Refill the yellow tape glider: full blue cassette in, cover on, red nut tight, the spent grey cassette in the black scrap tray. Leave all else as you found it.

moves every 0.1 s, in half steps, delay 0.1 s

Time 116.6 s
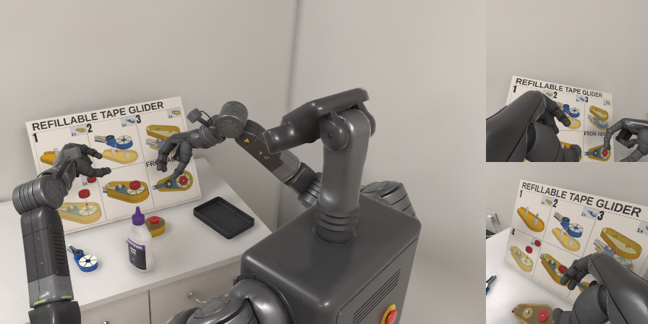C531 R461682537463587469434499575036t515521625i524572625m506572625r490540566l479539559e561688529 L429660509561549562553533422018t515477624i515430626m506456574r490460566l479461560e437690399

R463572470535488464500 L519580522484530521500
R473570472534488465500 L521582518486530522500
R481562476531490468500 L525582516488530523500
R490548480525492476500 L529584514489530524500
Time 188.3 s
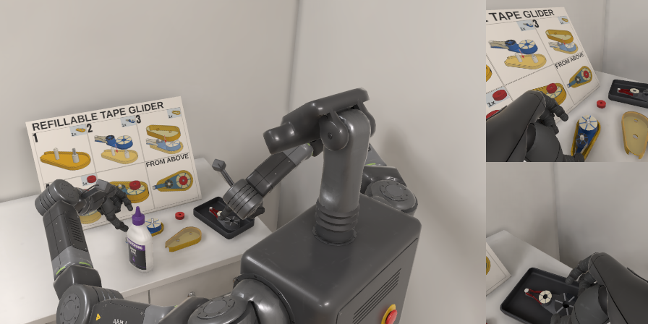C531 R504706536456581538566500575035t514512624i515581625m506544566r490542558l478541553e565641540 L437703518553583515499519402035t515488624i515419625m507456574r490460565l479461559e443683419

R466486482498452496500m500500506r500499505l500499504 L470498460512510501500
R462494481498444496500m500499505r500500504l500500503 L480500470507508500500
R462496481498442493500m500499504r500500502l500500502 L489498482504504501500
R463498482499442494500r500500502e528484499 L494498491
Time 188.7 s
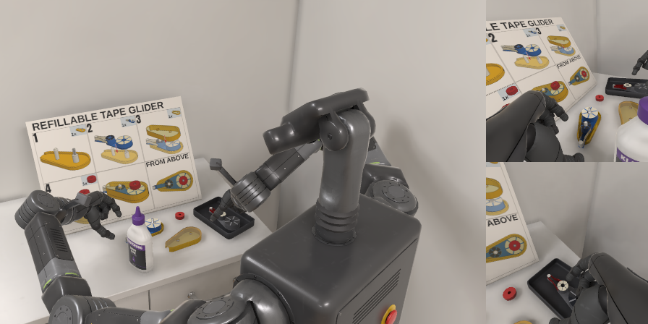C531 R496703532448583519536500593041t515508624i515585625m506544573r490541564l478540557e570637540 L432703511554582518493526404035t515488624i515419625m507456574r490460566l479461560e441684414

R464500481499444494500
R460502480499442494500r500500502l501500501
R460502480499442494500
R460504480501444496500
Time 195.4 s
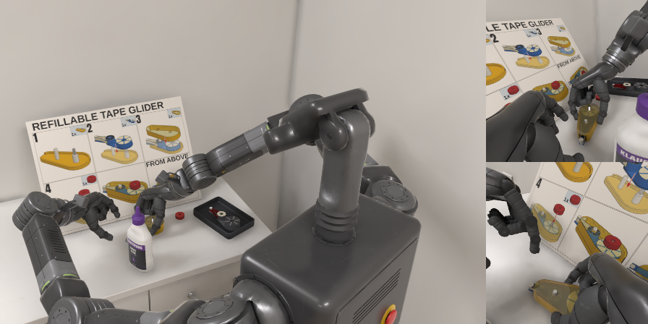C531 R448716527472591468425501567028t515516624i515573625m506545563r490543556l478542551e550637535 L431703510554582518492526404035t515488624i515419625m507456574r490460566l479461560e440684414

Rt500498500i500501500
R501496498t500498500i500502499
R501488498t500497500i500502500
R502474497t500493500i500509500m500499504r500500503l500499503
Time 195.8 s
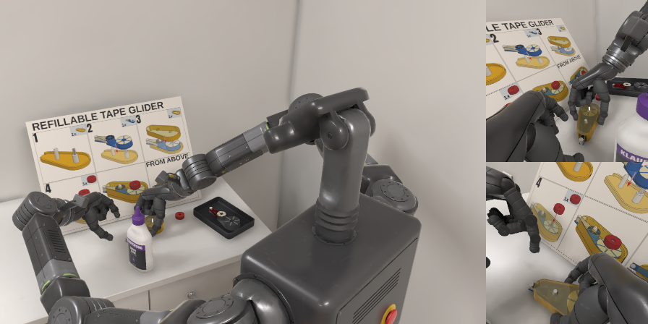C531 R448716527473591468425501567031t515514624i515575625m506545563r490543556l478542551e550636535 L431703510554582518492526404035t515488624i515419625m507456574r490460566l479461560e441684414

R505464496t500495500m500499507r500499503
R510458500t500497500m500498508r500498507l501498506e516480502
R516460505m500500506r500499504l500499503e527492508
R519468504m500500504r500499503e528498509
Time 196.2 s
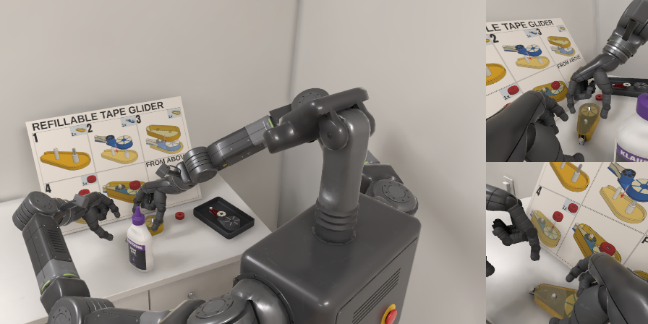C531 R449709527472591468425501567040t515509624i515584625m506543571r490541561l478540555e554633536 L431703510554582518492526404035t515488624i515419625m507456574r490460566l479461560e440685414

R516476502500498500500m500501503r500500502l500500502
R510488500
Rr500500502
R501498498r500500502l500500502
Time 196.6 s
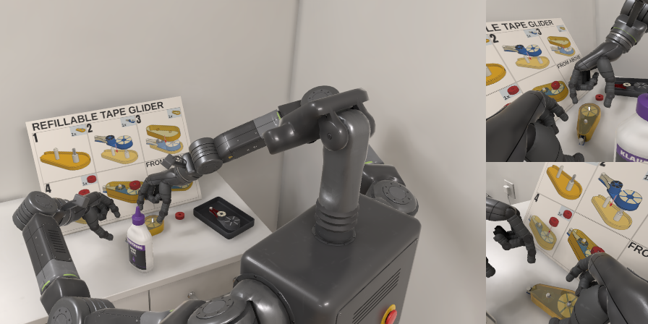C531 R452705528473591468425501566040t515509624i515584625m506544574r490541563l478540557e557632537 L431703510554582518492526404035t515488624i515419625m507456574r490460566l479461560e440685414

Rr500500502
hold
Rt500498500i501504500m500500504
Rt500492501i503511501m499505523l501500500
Rt500484500i505516500m498522542
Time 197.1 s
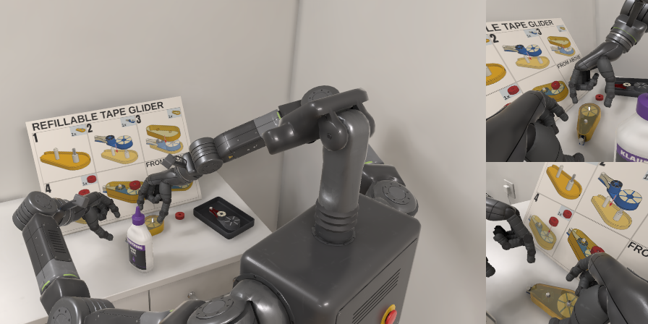C531 R452705528473591467425501566042t515508624i515586625m506544576r490541565l478540559e557632537 L431703510554582518492526404035t515488624i515419625m507456574r490460566l479461560e440685414

Rt500482499i506515500m497554545
Rt500487498i506511499m499551529
Rm503542509
Ri502503499m503519500
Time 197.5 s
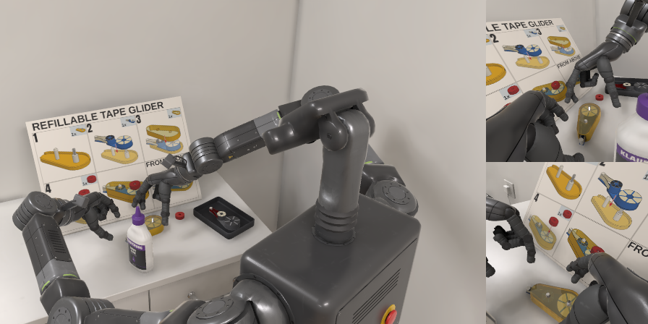C531 R452705528473591468425501566096t515489623i523605625m504597626r490541565l479540559e557632537 L431703510554582518492526404035t515488624i515419625m507456574r490460566l479461560e440685414

hold
Rt500502501i500497501m501496500
R503496500503500500500t500507501i500493500m500489500
R506496502504500498500t500511501i500490500m500488500
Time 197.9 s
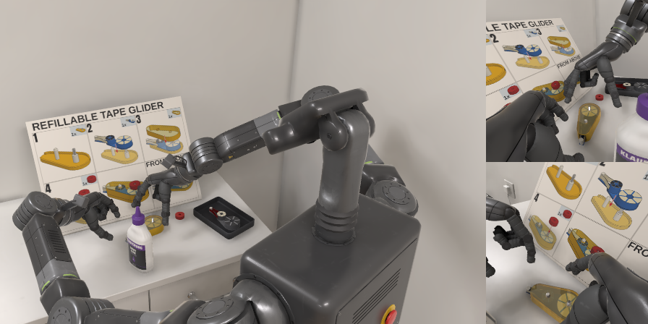C531 R452705528473591468425501566096t515489623i523602626m507603625r490541565l479540559e557632537 L431703510554582518492526404035t515488624i515419625m507456574r490460566l479461560e440685414

R512496507506498495500t500513501i500491500m500488500
R516498512509496492500i501490500m500488500 Lt500497500i501503500
R518498513512494491500i501489500m500488500 L504498501t500491500i501508500
R518498513512494491500t500503498i500490500m500488500 L508498503t500498500i501502500
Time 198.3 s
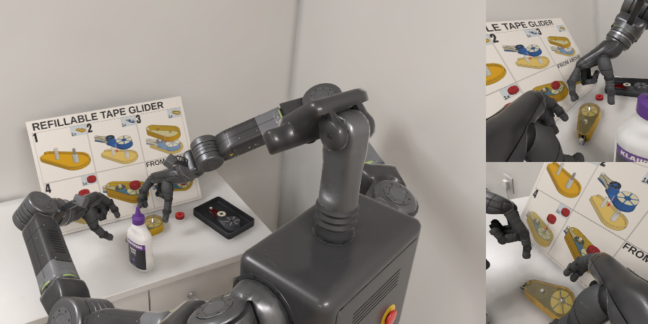C531 R455705531478594473423501564068t515503625i524587626m506585625r490541565l479540559e558630536 L431703510554582518492526404031t515485624i515422625m507456574r490460566l479461560e440685414

R519498514512494491500t500508499i500490499m500488500 L514500508t500492499i500507499m500500499r500500499l500500499
R519500514512496491500t500510500i500489500m500495500e504498501 L519502512t500498500i500503500m499500500r499500500l500500499
R519502514512496491500t500511500i500495500m500495500e509508504 L522504511t500497500i500505500l501500500
R518502513510494493500t500511500i500495500m500497500e509508504 L520506510t500497501i500503501m500500501r500500501
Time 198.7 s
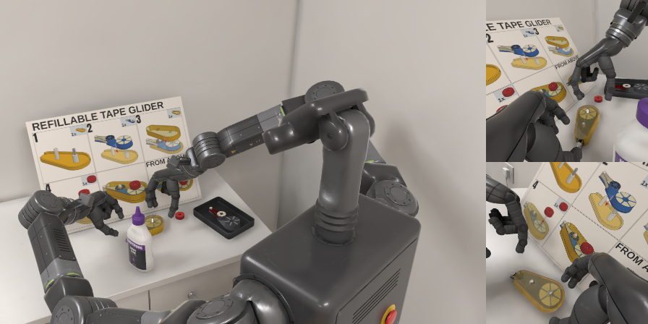C531 R459705535485597480421500561047t515513625i524574626m506575626r490541565l479540559e559630537 L435704513554582518492526404024t515480624i515427625m506456574r490460566l479461559e442685415

R518502513510494493500t500501500i500498500m500498500e506502502 L518510509501500498500
R518502513512496491500t500505499i500494499m500495499r500500499l500500499e503496500 L517512508t500498500i500504499
R519504512512496491500t500502500i500499500m500499500r500499501l500499501 L516514505t500489498i501512497m500500498r500500498l500500498
R520506513513494492500t500504500i500498500m500498500 L516514502500500500500t500499500i499500500m499500500r500500499l499500500
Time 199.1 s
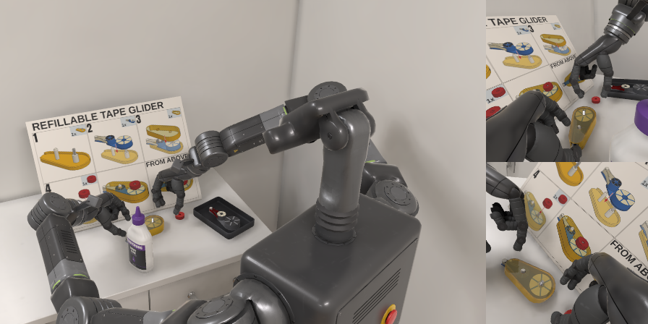C531 R463707538491599488419500558037t515519624i524570625m506571625r490541565l479539559e560629537 L438706515555582518492526404017t515476624i516433625m506456574r490460566l479461559e443687416

R519508514513494492500t500510499i499496500m500496499r500500499l500500499 L514518501r499500500
R518506513512496491500t500501500i499500500m500501500r500501500l500501500e505510504 L513518500i499494501m500500501r500500501l500500501
R516506512510496493500t500501500i500502500e506514505 L511514498
R518508513510496493500r500500501l500500501e505512504 L507508498
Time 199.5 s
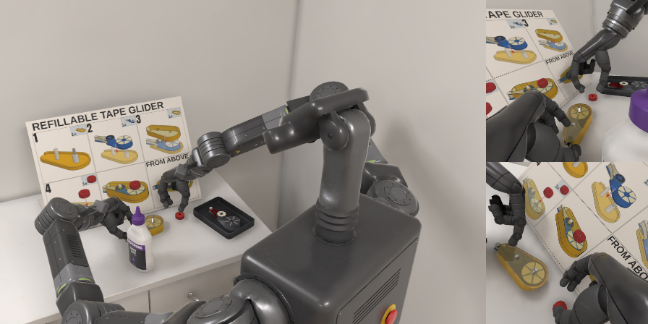C531 R467709542497600496417500555033t515523624i523570625m506571625r490541566l478540559e562631538 L441710515555582518492526404018t515476624i515430625m506456574r490460566l478461560e445689416

R516506509509496494500t500499500e505508504 L504504498e497498498
R509502504e502504501
R503500500503498500500
hold
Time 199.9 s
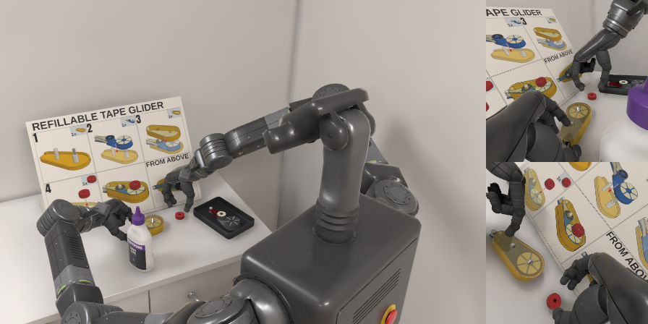C531 R469710544500600500416500554035t515522624i524572625m506572625r490540566l478539560e563632538 L441711515555582518492526404018t515477624i515430625m506456574r490460566l479461560e444690415

R500496497
hold
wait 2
R500502497
R501508496
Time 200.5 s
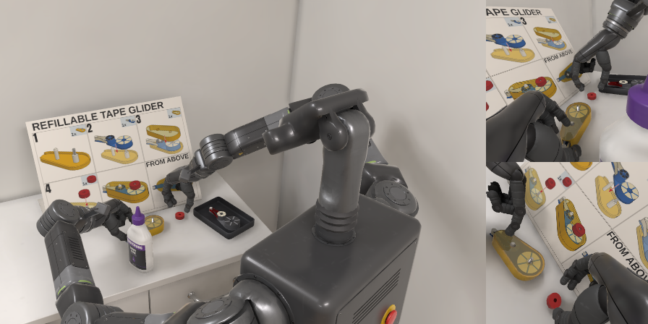C531 R469710544500600500415500553035t515522624i524572625m506572625r490540566l478539560e563632538 L441711515555582518492526404018t515477624i515430625m506456574r490460566l479461560e444690415

R501518496
R501524496
R500524497
R501518498t500502500i500497500m500497500
